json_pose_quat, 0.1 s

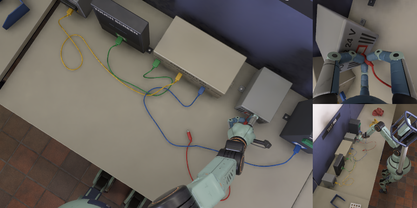R 635 -267 49, 72 -8 -69, -69 8 -72, 10, tips 0 -10 127, 13 6 130, -13 6 130. Base. Camera 391 -10 1184, 10 6 -99, 54 -84 0
{"arm": {"position": [0.635, -0.267, 0.049], "rotation": [0.263, -0.613, 0.686, -0.290], "gripper": 0.010, "thumb": [0.000, -0.010, 0.127], "index": [0.013, 0.006, 0.130], "middle": [-0.013, 0.006, 0.130]}, "base": [0.000, 0.000, 0.000]}

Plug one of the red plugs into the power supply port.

{"arm": {"position": [0.638, -0.267, 0.049], "rotation": [0.292, -0.600, 0.672, -0.320], "gripper": 0.007, "thumb": [0.000, -0.013, 0.129], "index": [0.009, 0.005, 0.128], "middle": [-0.009, 0.005, 0.128]}}
